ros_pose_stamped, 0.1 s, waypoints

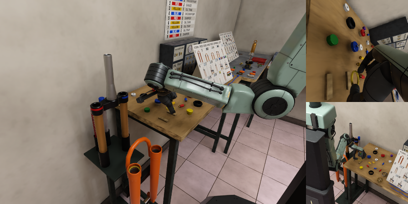R 484 -87 235, -41 -29 -87, 53 -85 3, 20, tips 22 29 129, 23 83 131, 8 54 76, -13 51 68. Base. Camera 300 551 622, 35 -80 -48, -91 -42 3
pose: {position: {x: 0.4841, y: -0.0873, z: 0.2354}, orientation: {x: 0.930, y: 0.260, z: -0.244, w: 0.086}}
gripper: {position: 0.0200}
thumb: {thumb_x: 0.0223, thumb_y: 0.0291, thumb_z: 0.1287}
index: {index_x: 0.0227, index_y: 0.0827, index_z: 0.1306}
middle: {middle_x: 0.0079, middle_y: 0.0536, middle_z: 0.0760}
ring: {ring_x: -0.0135, ring_y: 0.0509, ring_z: 0.0677}
base: {forward: 0.0000, left: 0.0000, turn_left: 0.000}

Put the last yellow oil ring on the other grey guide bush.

pose: {position: {x: 0.4961, y: -0.0452, z: 0.2414}, orientation: {x: 0.932, y: 0.252, z: -0.246, w: 0.084}}
gripper: {position: 0.0046}
thumb: {thumb_x: 0.0233, thumb_y: 0.0345, thumb_z: 0.1267}
index: {index_x: 0.0238, index_y: 0.0760, index_z: 0.1281}
middle: {middle_x: 0.0079, middle_y: 0.0534, middle_z: 0.0761}
ring: {ring_x: -0.0135, ring_y: 0.0523, ring_z: 0.0672}
base: {forward: 0.0000, left: 0.0000, turn_left: -0.001}
